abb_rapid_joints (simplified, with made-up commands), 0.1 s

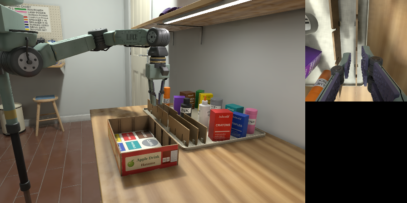R joints -41 105 89 101 74 88 25, 721 -98 879, 0 -1 -100, -100 -8 0, 19. Torso joints 612. Base. Camera 495 -831 1082, 26 93 -26, 96 -27 2
MoveAbsJ [-40.5,105.2,88.8,100.6,74.5,88.2,25.3], v10, fine, tool0;
g_MoveTo 18.6;
Set_torso [612.3];
Set_base [0.0,0.0,0.0];

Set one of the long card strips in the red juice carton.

MoveAbsJ [-40.4,103.9,90.5,101.5,76.2,86.7,24.8], v150, fine, tool0;
Set_base [-0.1,0.0,0.0];
